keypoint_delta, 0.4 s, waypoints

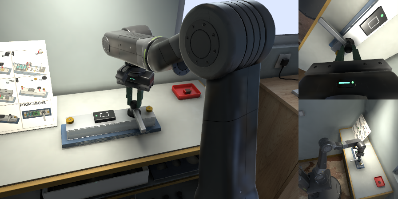R -18 467 639, 0 100 0, -94 0 35, 24. Base. Camera 587, 4 58 82, 100 -7 0

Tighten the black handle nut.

R500500500465500495537500503 B500500500
